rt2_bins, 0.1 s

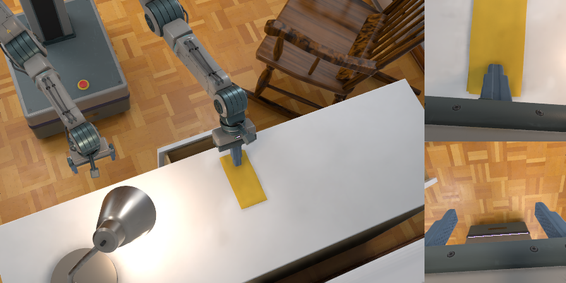R 692 -22 660, 0 0 -100, 0 -100 0, 110. L 906 350 857, 49 -1 -87, -1 -100 0, 0. Camera 1299 -22 2216, -32 22 -92, 39 92 9

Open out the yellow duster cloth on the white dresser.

0 128 128 128 128 128 128 0 122 128 128 128 129 127 255
